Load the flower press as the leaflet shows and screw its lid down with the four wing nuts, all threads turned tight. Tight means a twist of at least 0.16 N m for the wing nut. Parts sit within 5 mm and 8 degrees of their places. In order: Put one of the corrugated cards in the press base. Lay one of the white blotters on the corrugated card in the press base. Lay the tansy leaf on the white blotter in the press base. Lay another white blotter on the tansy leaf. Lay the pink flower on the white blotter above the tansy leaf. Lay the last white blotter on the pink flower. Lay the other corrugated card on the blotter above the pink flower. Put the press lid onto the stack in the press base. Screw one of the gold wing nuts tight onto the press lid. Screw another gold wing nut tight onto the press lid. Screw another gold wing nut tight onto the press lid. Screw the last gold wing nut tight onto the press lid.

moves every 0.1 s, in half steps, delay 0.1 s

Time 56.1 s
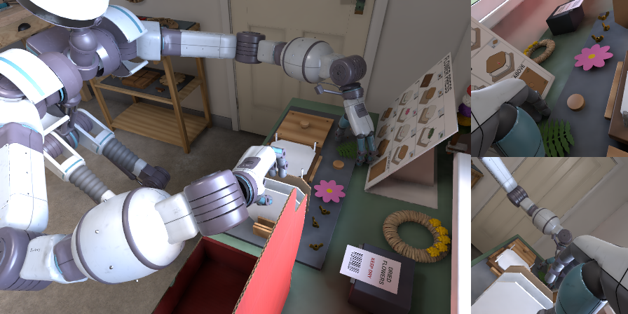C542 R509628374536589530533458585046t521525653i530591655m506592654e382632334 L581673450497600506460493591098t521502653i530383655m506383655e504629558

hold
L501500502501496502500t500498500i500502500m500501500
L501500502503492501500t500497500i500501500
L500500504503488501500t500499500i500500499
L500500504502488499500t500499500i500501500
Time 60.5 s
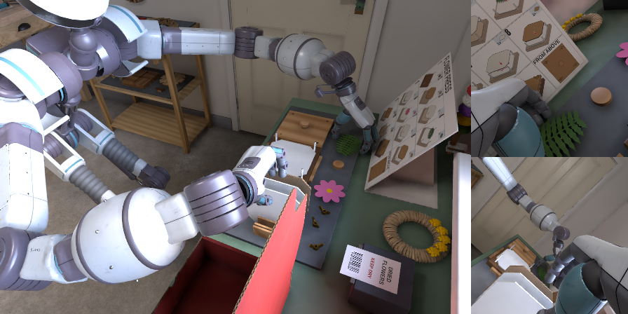C542 R509628374536589530533458585046t521525653i530591655m506592654e382632334 L583673459493600506424491565081t521493653i530391655m506393655e503628566

hold
L500492500
L500480500
L500464500
L500454500
L499438498
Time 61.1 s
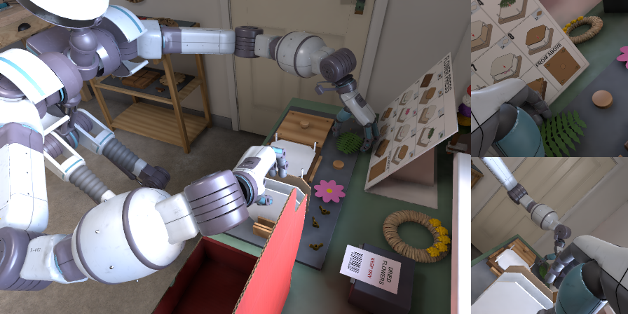C542 R509628374536589530533458585046t521525653i530591655m506592654e382632334 L583669459493600506424491565081t521493653i530391655m506393655e503626566

L495430498
L473430491499498498500e503468507
L449446485499494498500
L426466479499492496500
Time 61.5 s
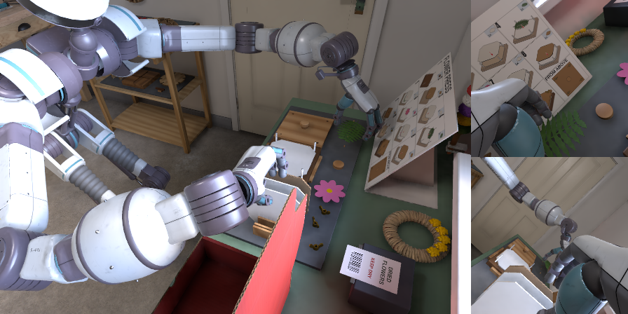C542 R509628374536589530533458585046t521525653i530591655m506592654e382632334 L582656459493600505424491564081t521493653i530391655m506393655e504621566

L411488474497492497500
L403502471497492497500
L403502471497490497500
L403500471497490497500e497502510
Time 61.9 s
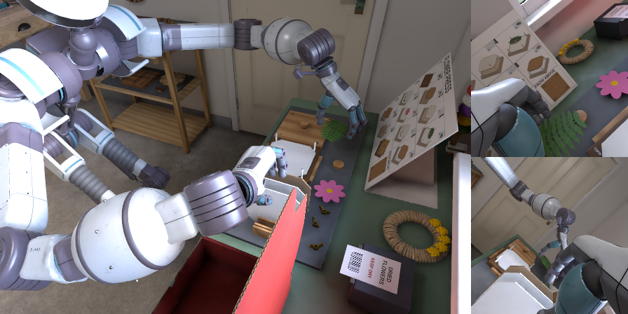C542 R509628374536589530533458585046t521525653i530591655m506592654e382632335 L565652454496600503420495560081t521493653i530391655m506393655e502621571

L403500471497490497500
L404500473497492497500
L406502472497492497500
L413512474499492498500
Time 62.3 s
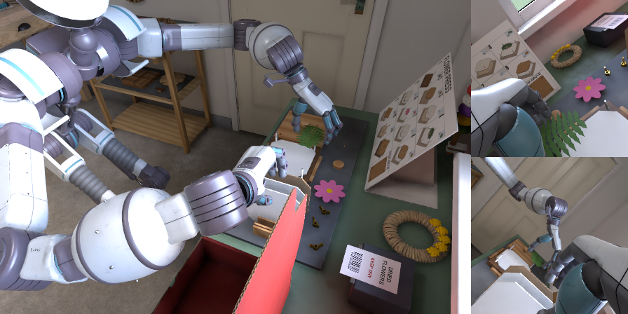C542 R509628374536589530533458585046t521525653i530591655m506592654e382632334 L546652448500600500416500554081t521493653i530391655m506393655e502622573

L424524476499492498500e502512484
L449538485e499514492
L476544492
L494532500
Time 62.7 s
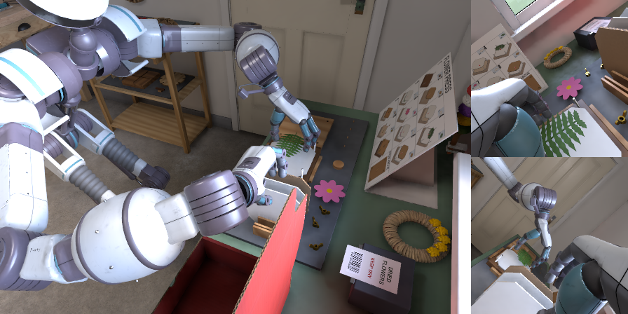C542 R509628374536589530533458585046t521525653i530591655m506592654e382632334 L531656443502600499413502550081t521493653i530391655m506393655e502625570

L500514500
hold
hold
hold
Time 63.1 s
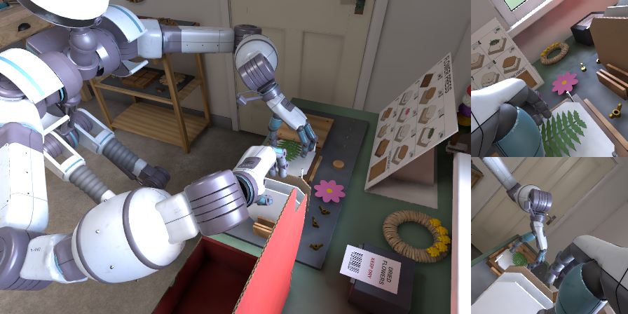C542 R509628374536589530533458585046t521525653i530591655m506592654e382632335 L530660443501600499413502550081t521493653i530391655m506393655e501627570

L502510499
L503522501500498500500
L503526501
L500520500
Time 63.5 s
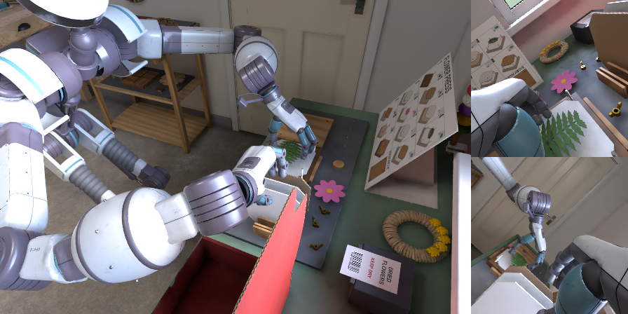C542 R509628374536589530533458585046t521525653i530591655m506592654e382632335 L530663443501600499413502549081t521493653i530391655m506393655e501628570

L500512500
Lt501498500
hold
hold
Lt500499500i500501500
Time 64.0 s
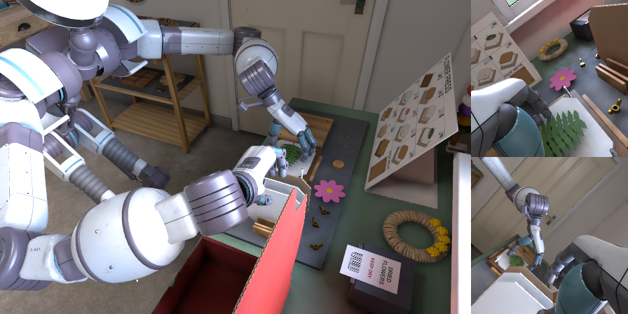C542 R509628374536589530533458585046t521525653i530591655m506592654e382632334 L530665443501600499413502549081t522493653i530391655m506393655e501630571

Lt499500500i500499500
Lm500499500
Lt500501500i500499500
Lt500501500i500499500m500498500
Lt500502500i500498500m500498500
Lt500505500i500495500m500494500
Lt500506500i500494500m500492500
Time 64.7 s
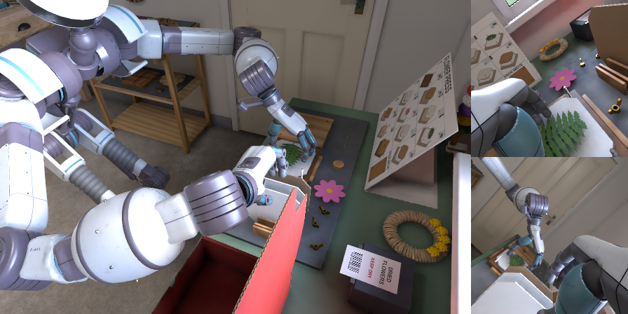C542 R509628374536589530533458585046t521525653i530591655m506592654e382632334 L530665443501600499413502549084t521495653i530389655m506392655e501630571

Li500496500
hold
hold
hold
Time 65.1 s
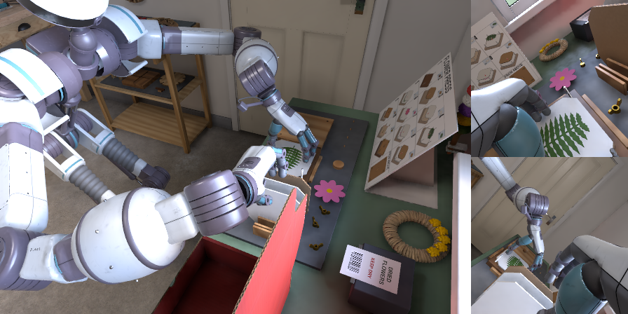C542 R509628374536589530533458585046t521525653i530591655m506592654e382632335 L530665443501600499413502549096t521500653i530383655m506384655e501630571

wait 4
L500490500
L500474500
L504448499e507474497
L510422498500496500500e512460491
L542422497500484500500e514462475
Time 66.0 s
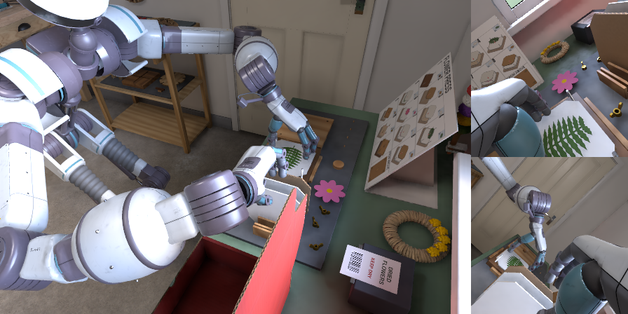C542 R509628374536589530533458585046t521525653i530591655m506592654e382632334 L530660443502600499413502549096t521500653i530383655m506384655e501627570

L590452493500468500500e515476456
L627486490500456500500e516490440
L637502488500454500500e515492434
L616502490501460497500e512494437
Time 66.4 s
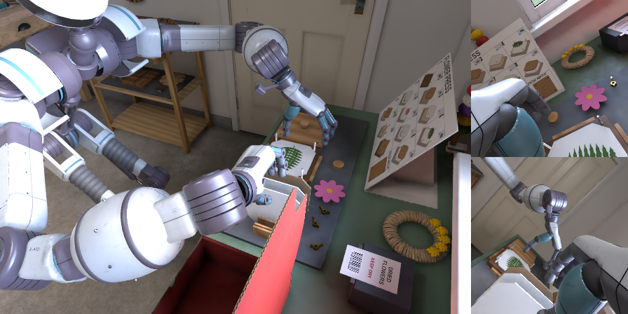C542 R509628374536589530533459585046t521525653i530591655m506592654e382632334 L545649442501600499405501532096t521500653i530383655m506384655e504622563

L583502494500470496500e509492451
L550500496500480496500
L523500500
hold
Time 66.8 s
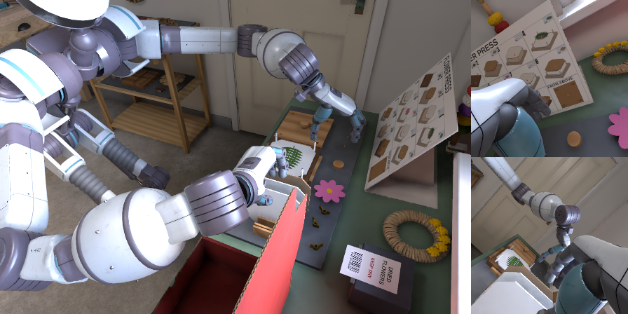C542 R509628374536589530533458585046t521525653i530591655m506592654e382632334 L564650441501600499401501510096t521500653i530383655m506384655e506620553

hold
hold
Rt500511500
Rt498512500
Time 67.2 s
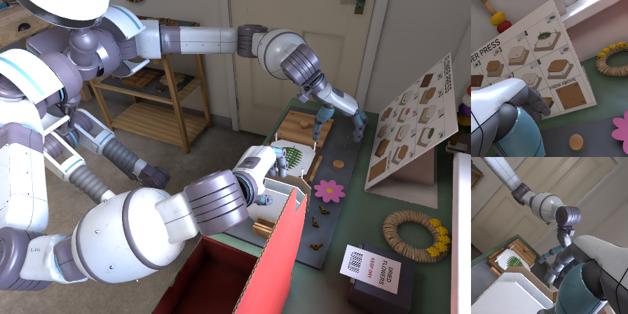C542 R509628374536589530533458585046t521525653i530591655m506592654e382632334 L565650441502600500400502509096t521500653i530383655m506384655e506620552

Rt499513499
Rt500513498
Rt502513498
Rt502512498
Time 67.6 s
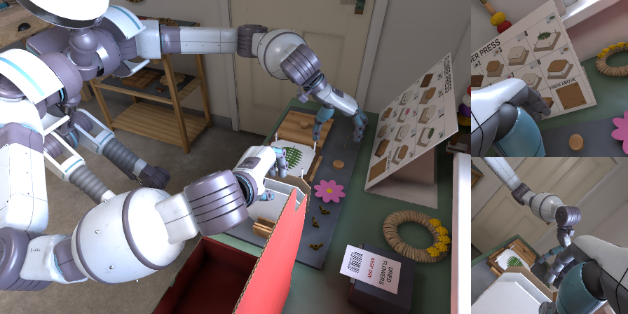C542 R509628374536589530533458585032t520539653i530591655m506592654e382632334 L564650441502600500400502509096t521500653i530383655m506384655e506620552

Rt502511498
Rt502511498
Rt502510498
hold
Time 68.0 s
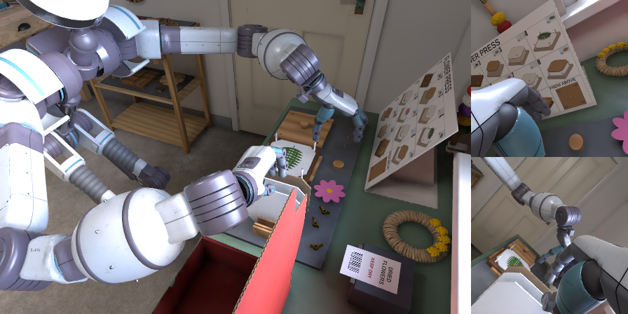C542 R509628374536589530533458585018t523553650i530591655m506592654e382632334 L564650441502600500400502509096t521500653i530383655m506384655e506620552

Rt500503499
hold
hold
R497522503 L509500518
R495544504 L520500540
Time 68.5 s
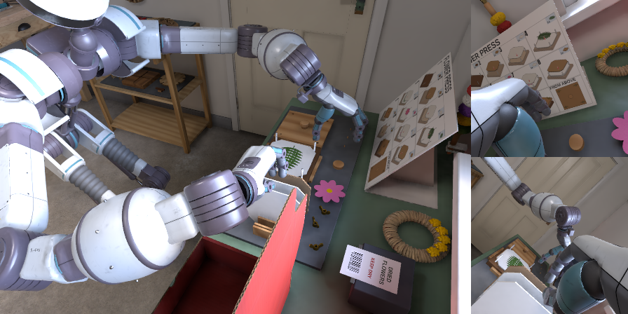C542 R509628374536589530533458585011t524559649i530591655m506592654e382632334 L565650441502600500400502509096t521500653i530383655m506384655e506620552

R495556504500498500500 L536500572
R497548503 L545500588e487496572
R499544503 L542500582e487494565
R499538503 L529500559e489498545
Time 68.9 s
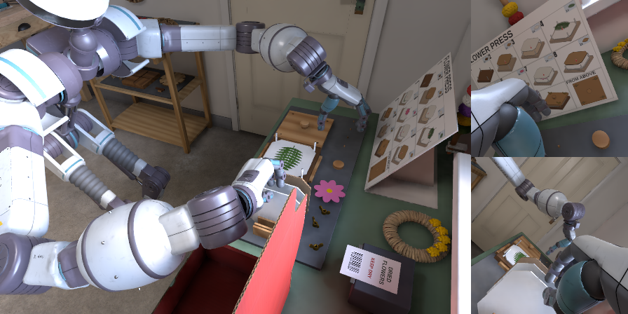C542 R508639375536588530532458585011t524559649i530591655m506592654e380637335 L572650455502600500400502509096t521500653i530383655m506384655e505620562

R499524498 L513502529e494500524
R499510498 L506502510
hold
hold
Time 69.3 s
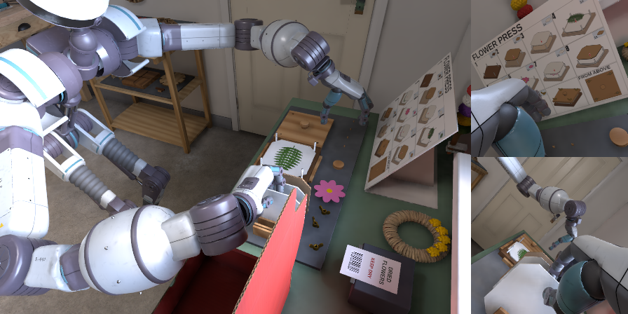C542 R508643375536589530532458585011t524559649i530591655m506592654e379639335 L575650461502600500400502509096t521500653i530383655m506384655e503620568

hold
hold
Rt503513493i500495501m500494501
hold
Ri500495500m500494500
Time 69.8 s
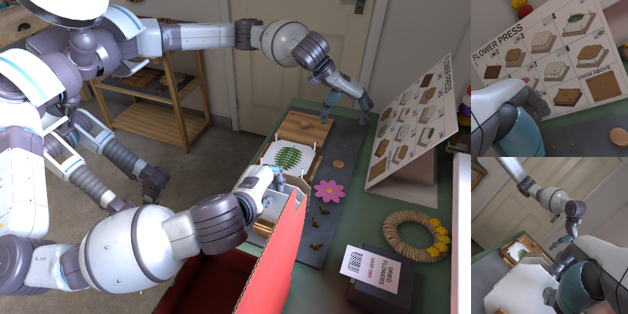C542 R508643375535589530532458585009t524561648i530590655m506591655e379639335 L575650461502600500400502509096t521500653i530383655m506384655e503620568

Rt501505497i500493499m500493499
Rt501506497i500492499m500492499
Rt502508496
Rt502511495
Rt502510495i500495499
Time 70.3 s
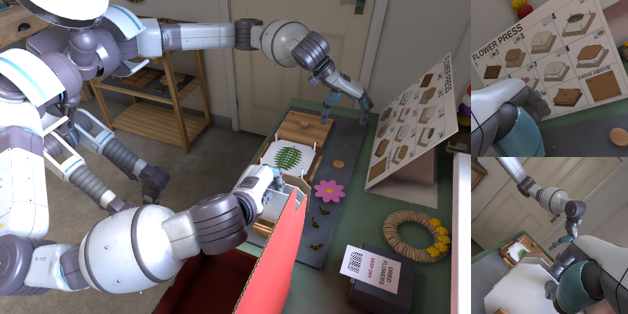C542 R508642375536589530532458585000t527570644i530585656m505584656e379639335 L574650461502600500400502509096t521500653i530383655m506384655e503620568

Rt502510495
Rt501510495
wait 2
R500482500
R500460500
R500436500e510466494
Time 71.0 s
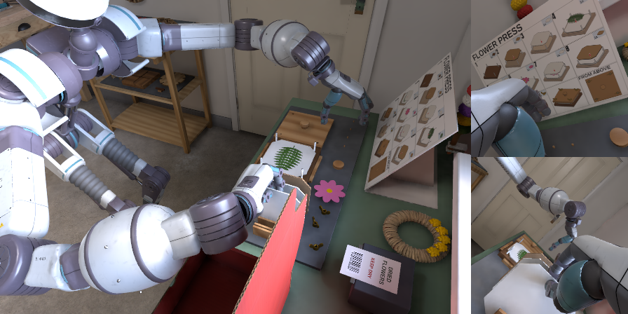C542 R508641375535589530532458585000t526571644i530586656m505585656e379639335 L575650461502600500400502509096t521500653i530383655m506384655e503620568

R500422500e512458493
R500400500e519450493
R500380500t500500498e526444496
R501366504497500499500t500499498m500496499e536434499
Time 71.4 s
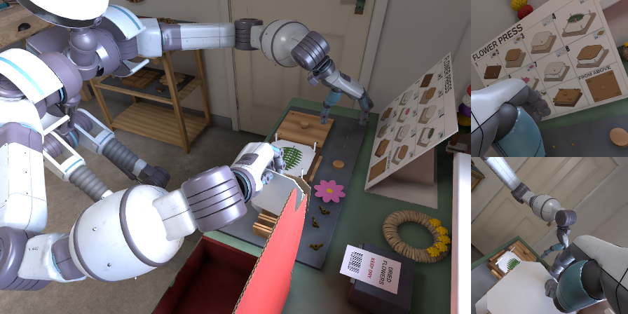C542 R508624375535589530532458585000t527572644i530587656m505584656e382632334 L574650461502600500400502509096t521500653i530383655m506384655e503620568

R500364511495496498500e540428504
R496390540481484495500t499502497e547432510
R494422567468472489500t499506497e553436516
R491462587456464487500t499506497e550450519
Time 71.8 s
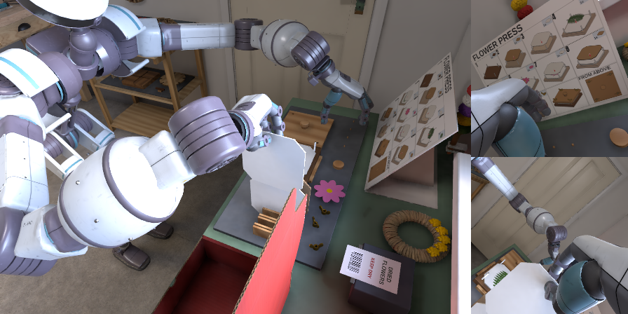C542 R507599380536590525525465591000t526568643i530584655m505581656e389618335 L574650461502600500400502509096t521500653i530383655m506384655e503620568

R490484590453460484500e547458521
R488498592454460486500e545466523
R488500590456460485500e546466525
R488502590454460486500e547464527
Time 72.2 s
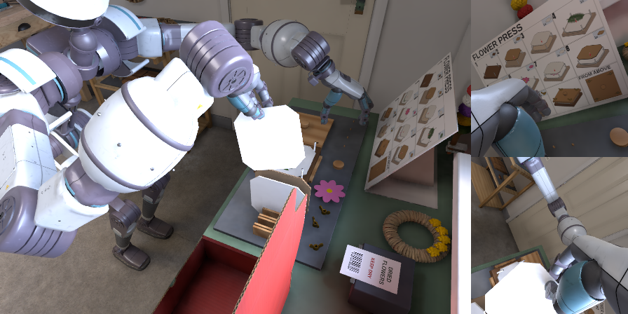C542 R505596397542591506496495600000t526569643i530584655m505582656e399609339 L575650461502600500400502509096t521500653i530383655m506384655e503620568

R490506590454460486500e545464528
R493518588454460486500e543468528
R497532587454460486500
R500550584454460486500
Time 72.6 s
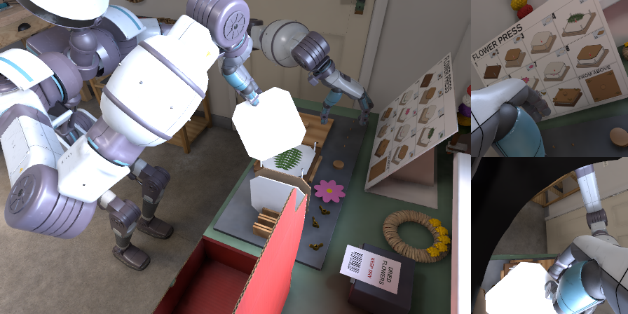C542 R504599414552585490470529591000t526569643i530584655m505582656e408602344 L575650461502600500400502509096t521500653i530383655m506384655e503620568

R506564581456460485500
R513586579456460485500
R518602575454460486500e544512537
R522616569456462487500e542516537
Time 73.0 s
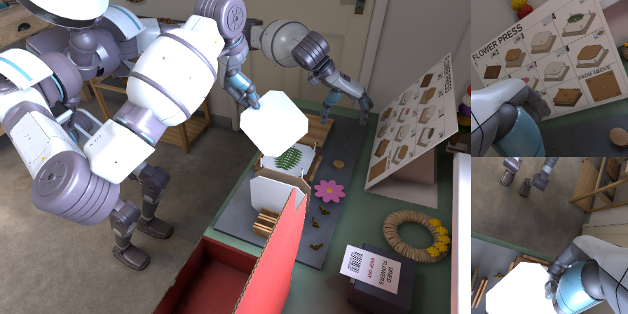C542 R506613430565573481453559566000t526569643i530584655m505582656e417601351 L574650461502600500400502509096t521500653i530383655m506384655e503620568

R525622565458464486500e540524538
R526626561460464485500e538530539
R524618557463466486500
R519592544470474490500
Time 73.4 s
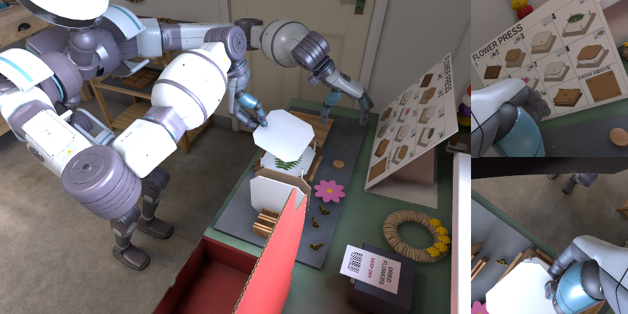C542 R512637442577560479447579532000t526569643i530584655m505582656e426606359 L575650461502600500400502509096t521500653i530383655m506384655e503620568

R511564530481484495500
R505532513490492497500
R501512504
hold
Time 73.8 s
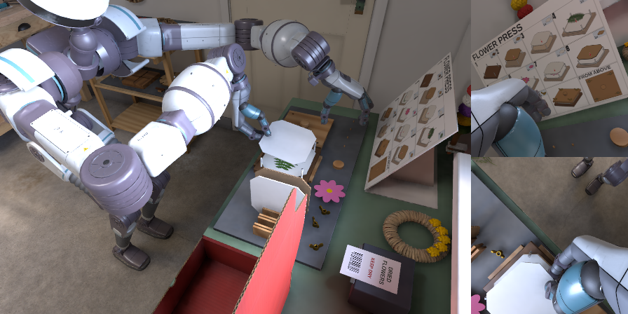C542 R514648448582554481448584516000t526569643i530584655m505582656e430610364 L575650461502600500400502509096t521500653i530383655m506384655e503620568

hold
hold
R502506499495498504500
R504512499488496509500
R506518498487494509500
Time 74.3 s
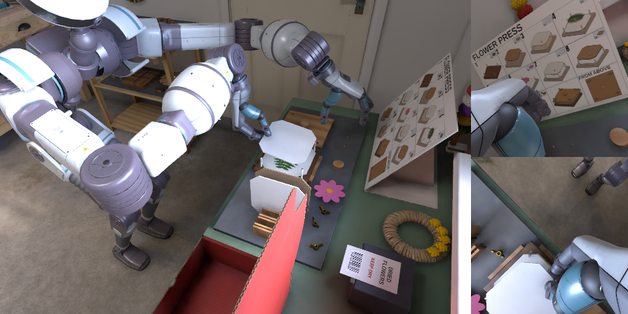C542 R514649448581555481447584515000t526569643i530584655m505582656e431609365 L575650461502600500400502509096t521500653i530383655m506384655e503620568

R506520500486496508500
R504526499491498505500
R502530499
R501532497
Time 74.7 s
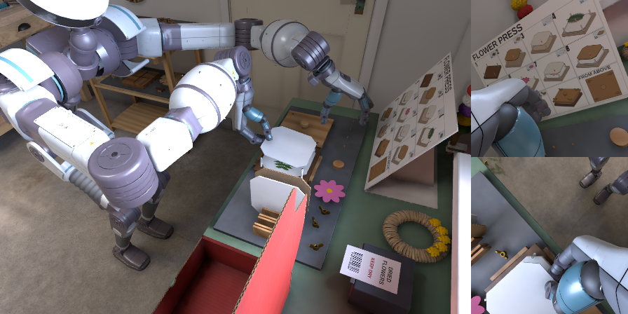C542 R515653447579558478442581506000t526569643i530584655m505582656e434609368 L575650461502600500400502509096t521500653i530383655m506384655e503620568

R499530498
R500526500
R499522503
R501514502
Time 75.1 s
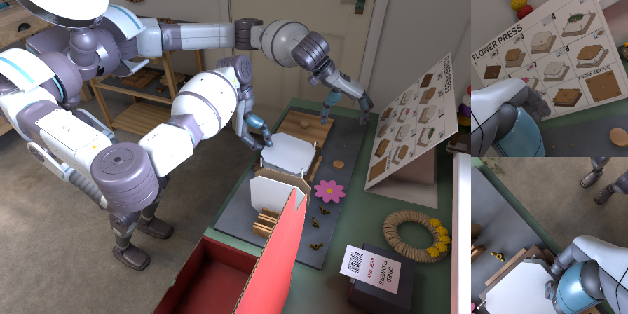C542 R515659447579558478442581506000t526569643i530584655m505582656e433612368 L575650461502600500400502509096t521500653i530383655m506384655e503620568

hold
hold
hold
Rt500503499i500498500m500499500 L499500496t500498500i500501500
R500500500501500502500t500499500i500499500m500499500 L496500491t500494501i500503501m500501500
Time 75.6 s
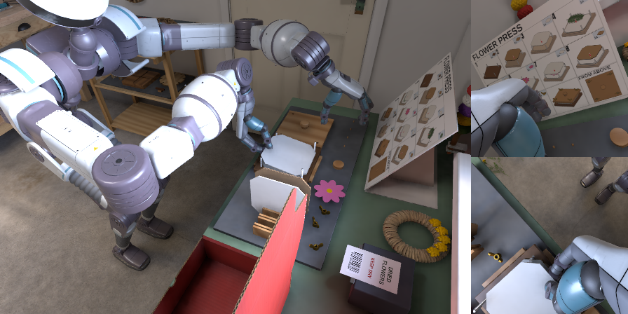C542 R516661447579558478442581506000t526569643i530584655m505582656e433613368 L575650461502600500400502509096t521500653i530383655m506384655e503620568

R499500498501500504500i500501500m500501500 L494500483t500498500i500501500
R501500497501500504500t500499500 L491500478t500497500i500502500
R502500499504500505500t500499500i500501500m500502500 L489500472t500494500i500504500m500502500
R502500499505500509500i500501500 L488500468t500502500i500500499m500501500
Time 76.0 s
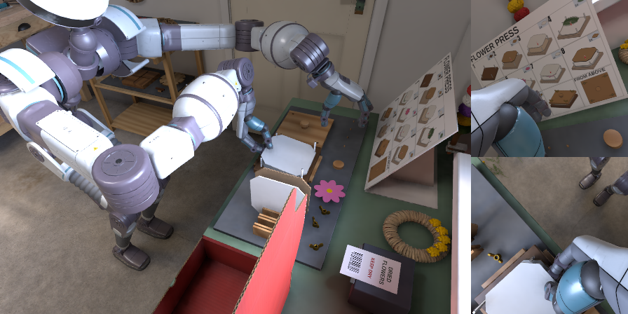C542 R516661447577560479440580507000t526568643i530586656m505583656e433613368 L573650457502600500400502509091t521496653i530386655m506385655e504620565

R502502499508500516500t499493501i500505499m500506499 L485500461t500503500i500499500
R502502499510500522500t497474507i500508499m500507499 L484498453
R502504499513500527500t496467508i500509499m500509499 L482498449e508496460
R499504498513500527500t497469508i500508500m501510500e508502510 L481500445e508494459
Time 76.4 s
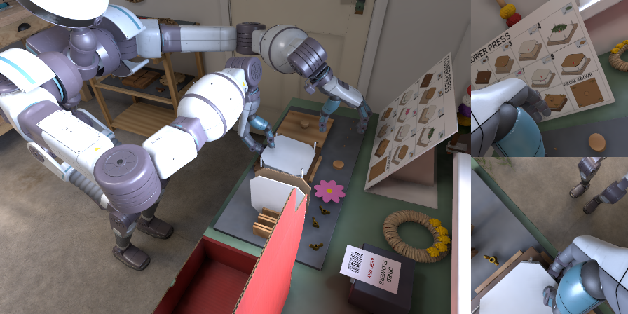C542 R516661447570570483431572511015t525554647i530590655m505588655e434614369 L570649449502600500400502509092t521498653i530385655m506385655e505621559

R487506505509500518500t498480504i500508500m501509500 L480500448
R471500513t499489502i500509501m501509500 L481500445
R455480522501500502500t499494501i500510501 L480502448
R446452521503504501500t500497500i500507500m500498500 L480502448
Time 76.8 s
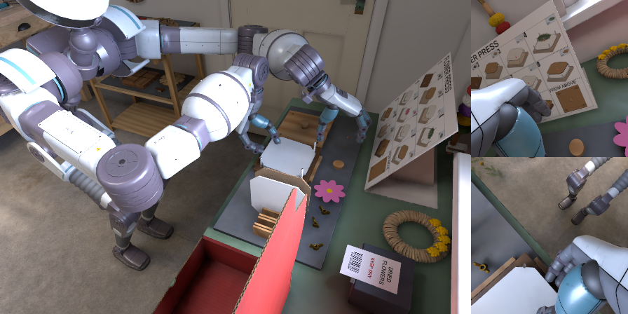C542 R512661449562577487424563515049t522528653i530597655m506598654e435615370 L566650438502600500400502509092t521498653i530385655m506385655e507620550

R445422496514516503500t500498500i500498500m499494500e478474470 L480504448
R448412464526532507500i500494500m499493500e456480446 L480508448e502498456
R458412435536542510500i500494500 L481512445
R466422423540546510500i500495500m500498500 L481514445
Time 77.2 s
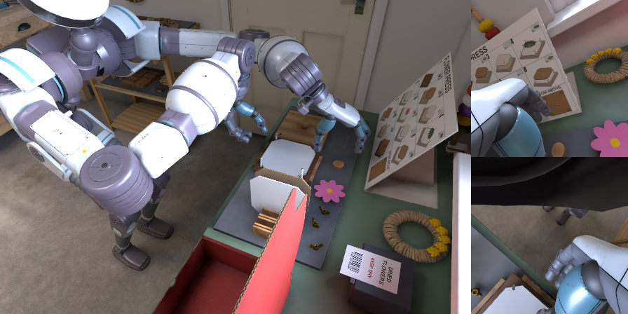C542 R501646447558581487426558533049t521525653i530596655m506593654e430611364 L562651428502600500400502509092t521498653i530385655m506385655e507621541

R470428417540548510500 L482518449
R471428419541548512500i500497500e420506432 L481520451
R473428418541548512500e417504435 L482520453
R475430418540548510500 L483520455
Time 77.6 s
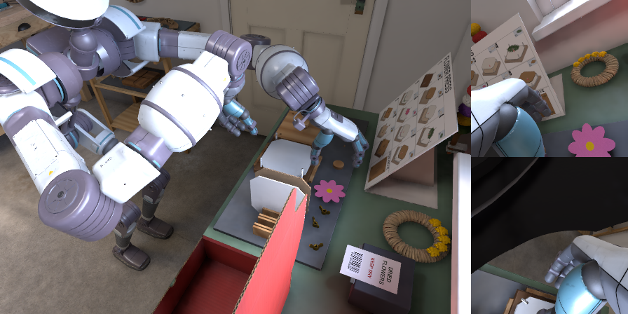C542 R494632432548588494439539569046t521525653i530592655m506592654e416612350 L559654417502600500400502509092t521498653i530385655m506385655e507622532

R482440415540548510500 L484520459
R493452415540548510500 L486518465
R509464413541550512500 L491514471
R523476414541550512500e438520468 L494510479e498498484
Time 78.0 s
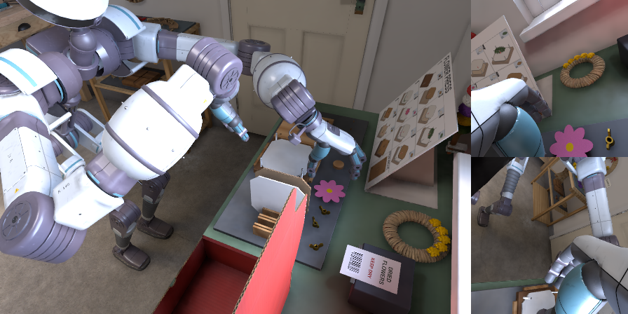C542 R491620416541591504464512593046t521525653i530591655m506592654e400615340 L556658409502600500400502509092t521498653i530385655m506385655e506624524

R537490413539548513500e448520477 L494506485
R550502412538548511500e459524483 L496504489
R560510411538548511500
R565518413538548511500 L499504498
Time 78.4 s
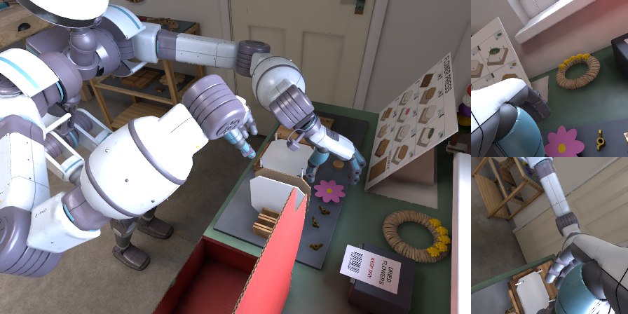C542 R498618399535592517497483599046t521525653i530591655m506592654e390619335 L555659406502600500400502509092t521498653i530385655m506385655e506624521

R568524414537548512500
R560528423534544510500e482528498
R541538446522530507500
R520546473509516501500
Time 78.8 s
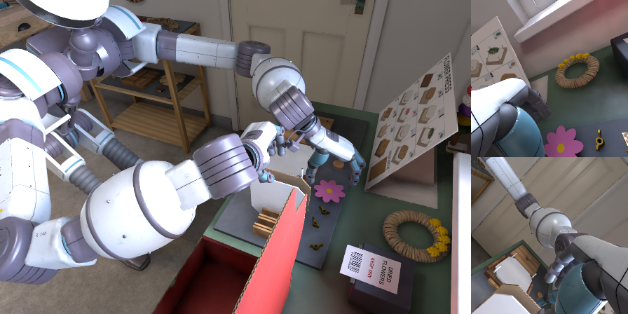C542 R511623383534589529529461587046t521525653i530591655m506592654e387625335 L555660406502600500400502509092t521498653i530385655m506385655e506624521

R508534493502506499500
hold
Rm499499500
Rm499498500
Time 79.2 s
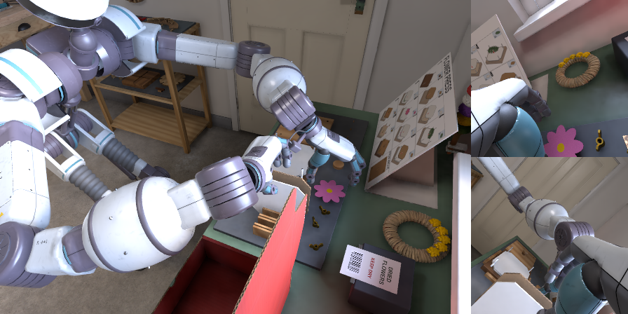C542 R512628381535589530532459585046t521525653i530591655m506592654e385629335 L555660406501600500400501508092t521498653i530385655m506385655e505624520

R500502500
R493500494
R481496484
R469490475 L499510498497502497500
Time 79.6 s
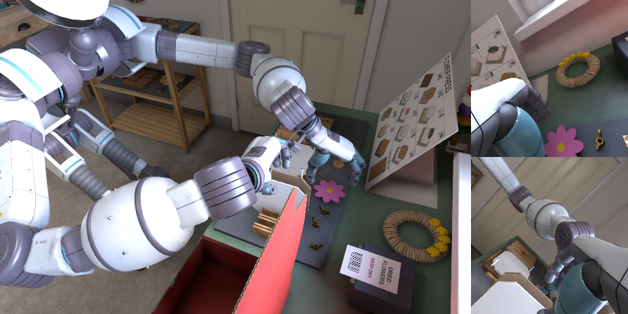C542 R512628381535589530532459585045t521525653i530591655m506591654e384629335 L555660406501600500400501508092t521498653i530385655m506385655e505624520

R464488473 L499528498497500497500
R472492478m500501500 L499542496499498496500
R488498490 L499546496
L499542498499498498500
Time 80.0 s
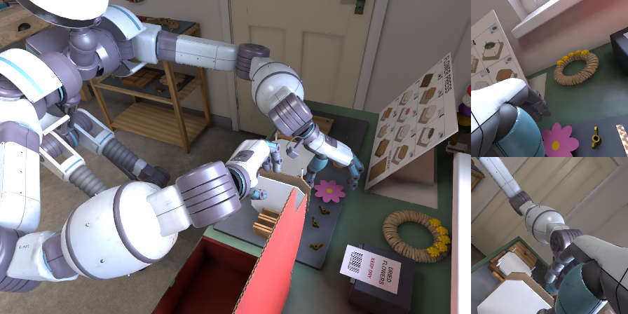C542 R506626376535589529532459585045t521525653i530591655m505591654e379629333 L554665405503600499400503508092t521498653i530385655m506385655e505627521

L502534499
L500522500
hold
hold
